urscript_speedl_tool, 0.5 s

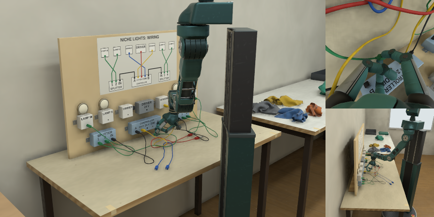R -34 702 1909, -64 77 -4, -77 -64 -5, 21, tips 0 29 105, 12 7 149, -12 7 149. Base. Camera 735, 0 28 96, 100 1 0

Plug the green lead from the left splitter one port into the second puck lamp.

speedl(in_tool([0.001, 0.063, -0.075, 0.00, 0.00, 0.00]), a=5)
rq_move(245)
set_thumb([0.000, 0.000, 0.000])
set_index([0.000, 0.000, 0.000])
set_middle([0.000, 0.000, 0.000])
set_base([0.000, 0.000, 0.000])
